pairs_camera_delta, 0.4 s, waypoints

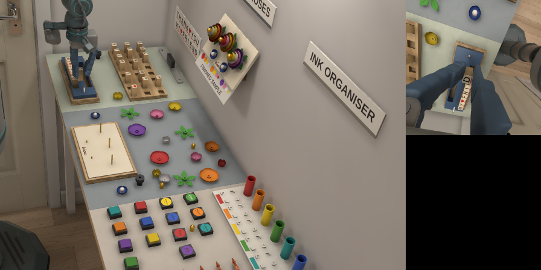R -409 -203 1683, -14 77 62, -92 13 -37, 17. Base. Camera 1886, 13 -77 -62

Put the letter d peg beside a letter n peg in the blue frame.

position x=-17 y=+16 z=+12 rotation rx=-0.2 ry=-0.3 rz=+0.3 grip=-17 | base forward=+0 left=+0 turn_left=+0.0
